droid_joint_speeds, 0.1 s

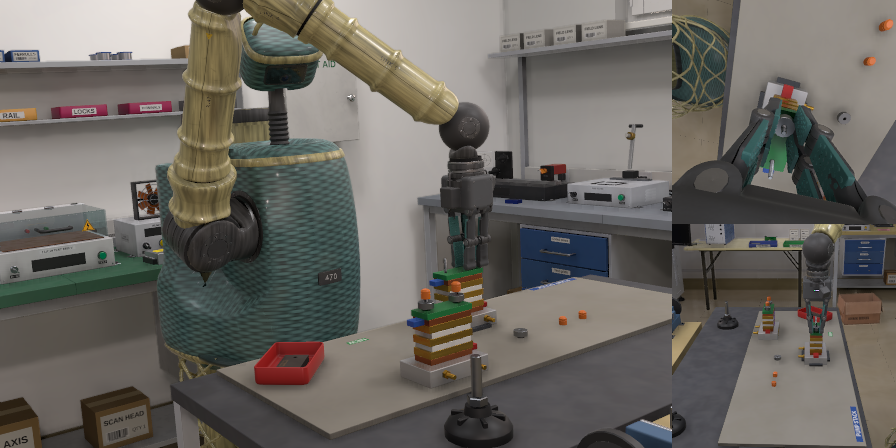R joints 156 7 42 118 -27 -51 151, 547 53 132, 0 1 -100, 99 -11 0, 18. Torso joints 408. Camera 1482 -972 410, -78 61 -15, 62 78 -6

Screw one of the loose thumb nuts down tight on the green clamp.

[0.06, -0.02, -0.02, 0.05, -0.03, 0.06, 0.03, 0.67, 0.001]
